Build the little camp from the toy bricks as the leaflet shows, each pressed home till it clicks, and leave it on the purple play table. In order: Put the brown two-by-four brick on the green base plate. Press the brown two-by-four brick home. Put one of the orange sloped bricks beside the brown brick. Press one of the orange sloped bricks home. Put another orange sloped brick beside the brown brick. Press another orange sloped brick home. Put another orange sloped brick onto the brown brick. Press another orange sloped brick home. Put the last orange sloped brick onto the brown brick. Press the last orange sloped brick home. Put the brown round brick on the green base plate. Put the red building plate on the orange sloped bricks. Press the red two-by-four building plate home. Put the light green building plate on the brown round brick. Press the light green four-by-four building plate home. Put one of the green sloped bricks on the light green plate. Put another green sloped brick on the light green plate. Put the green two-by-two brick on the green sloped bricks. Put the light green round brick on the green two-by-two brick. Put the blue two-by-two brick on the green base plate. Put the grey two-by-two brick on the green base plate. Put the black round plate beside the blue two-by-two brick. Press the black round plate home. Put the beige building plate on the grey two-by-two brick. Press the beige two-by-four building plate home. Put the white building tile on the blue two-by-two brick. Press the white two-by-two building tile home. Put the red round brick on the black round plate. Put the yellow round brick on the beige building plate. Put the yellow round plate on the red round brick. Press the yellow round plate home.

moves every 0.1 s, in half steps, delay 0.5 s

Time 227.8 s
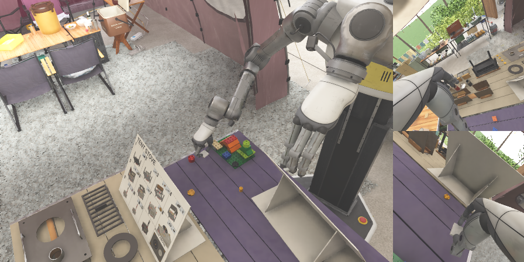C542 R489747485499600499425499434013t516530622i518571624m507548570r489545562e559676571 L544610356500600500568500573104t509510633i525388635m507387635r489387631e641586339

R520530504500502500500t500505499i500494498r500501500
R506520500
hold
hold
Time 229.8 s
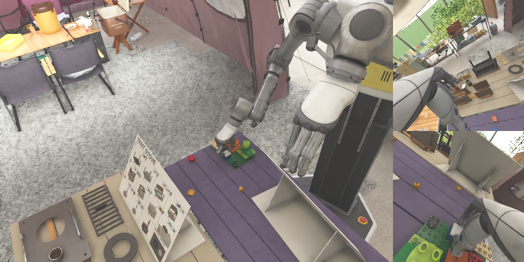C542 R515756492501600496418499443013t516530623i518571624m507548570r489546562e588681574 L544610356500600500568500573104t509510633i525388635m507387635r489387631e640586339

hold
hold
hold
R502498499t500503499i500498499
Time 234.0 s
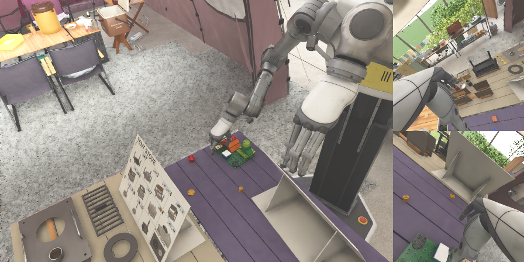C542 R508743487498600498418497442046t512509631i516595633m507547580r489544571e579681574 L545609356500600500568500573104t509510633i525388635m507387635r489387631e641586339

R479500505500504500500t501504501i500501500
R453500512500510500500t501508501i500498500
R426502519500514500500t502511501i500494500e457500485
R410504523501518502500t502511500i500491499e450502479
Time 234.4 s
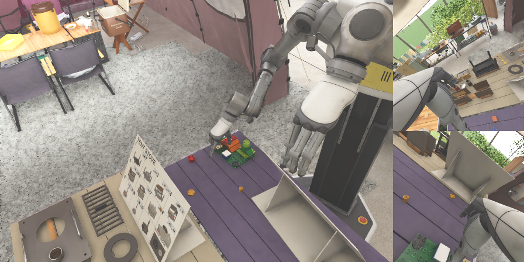C542 R508743487498600498418497442071t509491633i516608636m507547580r489544571e579681574 L544609356500600500568500573104t509510633i525388635m507387635r489387631e641586339

R400504524501520502500t502510500i500491499
R405504525500520500500t502510500i500491500
R422502521501516502500t502510500i500490500
R444500515501512502500t502510500i500490500
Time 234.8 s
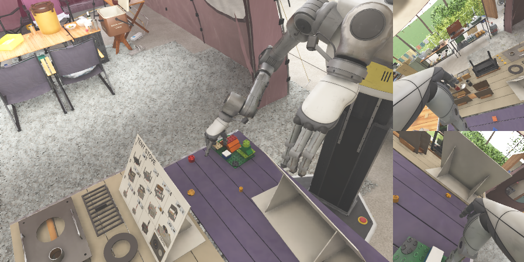C542 R501744488498600498416498446064t510497634i517606636m507547580r489544571e577681573 L545609356500600500568500573104t509510633i525388635m507387635r489387631e641586339

R473498507t502509500i500490500
R492496503t500502500i500496500
Rt500497500i499500500
Rt500499500i500498500
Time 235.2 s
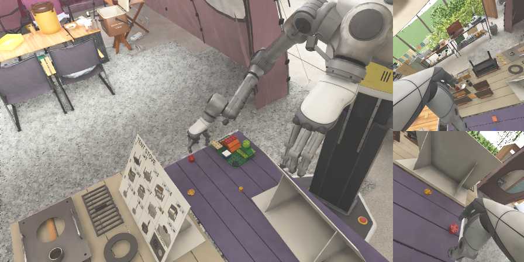C542 R481745494499600498409498458044t512510634i517593635m507547580r489544571e566681568 L544610356500600500568500573104t509510633i525388635m506387635r489387631e641586339

Rt500502500i500497500
Rt501504500
R502498499t500505500i500495500
R499510492t500499500i499500500
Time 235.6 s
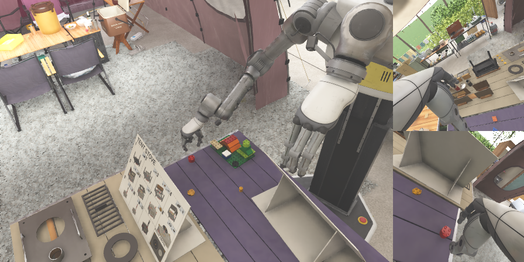C542 R475745495498600499408498462031t513518634i517583635m507547580r489544571e563681566 L544609356500600500568500573104t509510633i525388635m507387635r489387631e641586339

R494526483502500499500t500501500i500499500
R492536482t500503500i500497500
R492540482t500501500i500499500
R496538489t500501500
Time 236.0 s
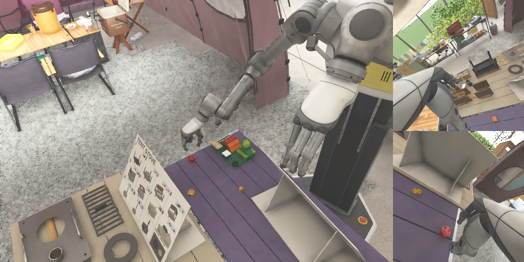C542 R475746495498600499408498462029t513519634i516581635m507547580r489544571e563681566 L544610356500600500568500573104t509510633i525388635m507387635r489387631e641586339

R501532496500500500500i500499500
R504524501t501504500i500495500
R503516501t501507500i500492500
R502508499t502510500i500495500
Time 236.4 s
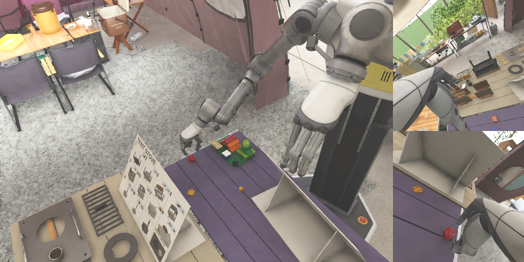C542 R473752492498600500408499462025t514522634i516578635m507547580r489544571e561684562 L544610356500600500568500573104t509510633i525388635m507387635r489387631e641586339

Rt501504500i500494500
Rt500500499i500497499
R503498501t500506498i501490497m500500498r500500498
Rt501514496i502485495m500500496r500500497
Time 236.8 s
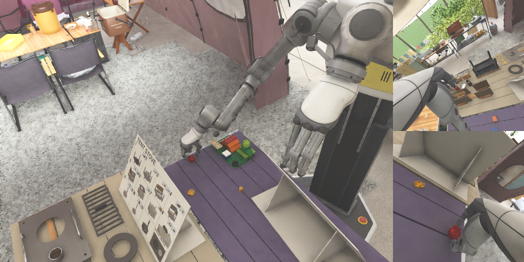C542 R473758491499600500408499462022t514524634i516576636m507547580r489544571e562686557 L544609356500600500568500573104t509510633i525388635m507387635r489387631e641586339

Rt501518496i502484496r500500497
Rt501517496m500500497r500500497
Rt501517496m500500497r500500497
Rt501516496i503484495m500500497r500500497
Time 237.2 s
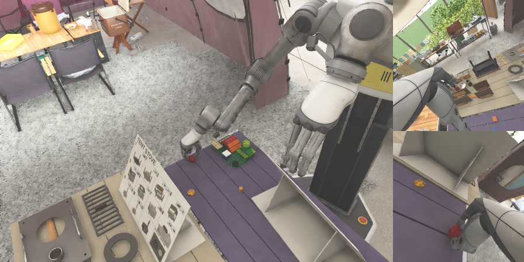C542 R473759491499600500408499462017t515527634i516572635m507547580r489544571e562687557 L544610356500600500568500573104t509510633i525388635m507387635r489387631e641586339

Rt501516496m500500497r500500497
Rt501516496m500500497r500501497
R506484500t501516496i502485495m500500497r500501497
R514466497t501517496m500500497
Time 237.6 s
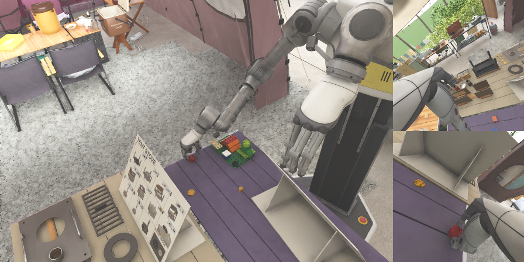C542 R473759491499600500408499462015t515528634i516570635m507548575r489544567e562687557 L544610356500600500568500573104t509510633i525388635m506387635r489387631e641586339

R537454491500496500500t501517496m500501497r500501498
R567454485500490500500t501516496
R589460482500488500500t501516496r499501499e533490535
R600468478500486500500t501516496r499501499
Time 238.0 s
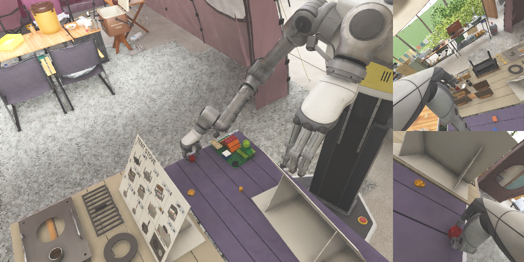C542 R473759491499600500408499462015t515528634i517570635m507548571r489544563e562687557 L544610356500600500568500573104t509510633i525388635m507387635r489387631e641586339

R604474476499486498500t501516496
R606480476499484498500t501516496
R606490476500484500500t501516496
R608502477500484500500t501516496
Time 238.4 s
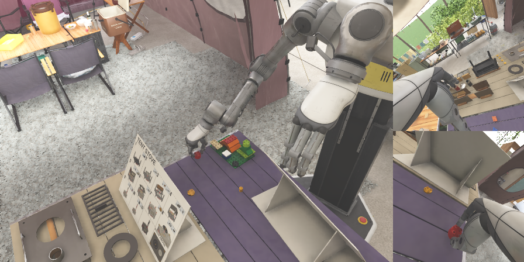C542 R483750489498600500409498458015t515528634i517570635m507549568r489546561e566685562 L544610356500600500568500573104t509510633i525388635m507387635r489387631e641586339

R597514481499486498500t501516496
R581524484499490498500t501516496
R556532489499494498500t501516496
R527534497t501516496
